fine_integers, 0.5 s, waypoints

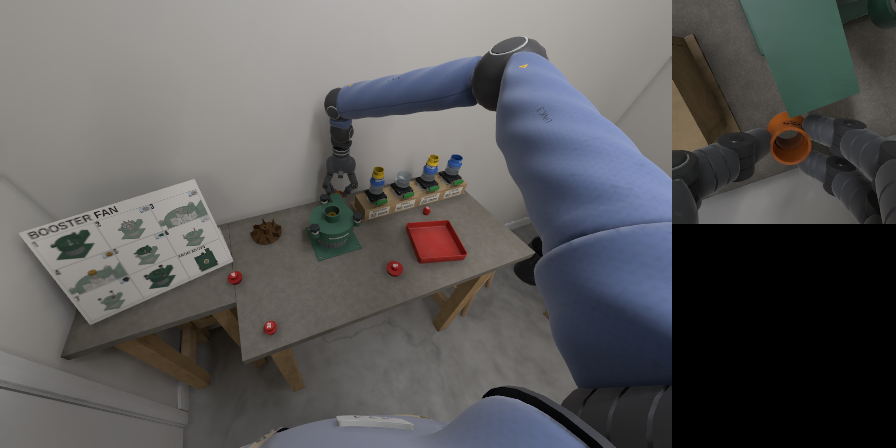R 922 -158 881, 1 1 -100, 23 97 1, 20, tips 0 -20 176, 15 23 178, -15 22 178. Base. Camera 138 -18 1537, 68 -11 -73, -16 -99 0
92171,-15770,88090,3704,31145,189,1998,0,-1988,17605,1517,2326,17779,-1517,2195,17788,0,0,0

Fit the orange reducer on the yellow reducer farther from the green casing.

92251,-19683,101242,2027,31286,141,536,0,-245,16876,1517,771,17285,-1517,808,17323,0,1,-4
